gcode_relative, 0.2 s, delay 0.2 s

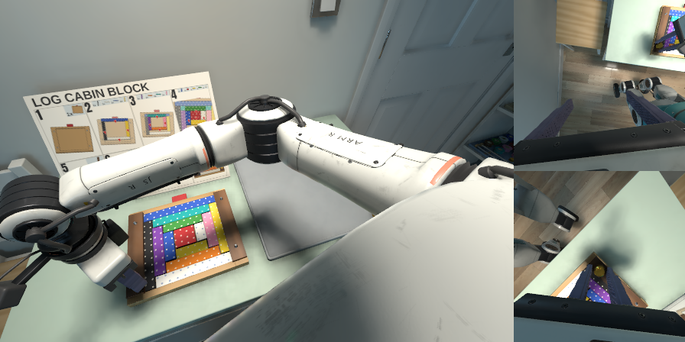R 393 85 47, 0 0 -100, 93 37 0, 35. L 260 402 307, 0 0 -100, 0 -100 0, 128. Base. Head -34 48. Camera 135 -45 524, 55 -38 -74, -56 -83 0

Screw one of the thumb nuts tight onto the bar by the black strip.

T1 G91 G1 X0.4 Y-0.3 Z-0.1 A0.0 B-0.1 C24.0 S34.6
